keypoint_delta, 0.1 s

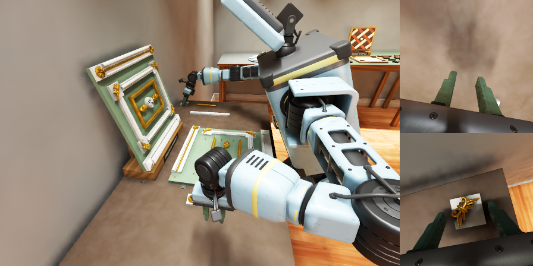R -142 594 1378, -38 92 10, 25 0 97, 72. L 19 525 347, 0 100 0, -97 0 22, 34. Base. Camera 623, -3 54 84, 100 5 0

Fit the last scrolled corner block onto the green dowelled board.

R500505500 L500500500 B500500500
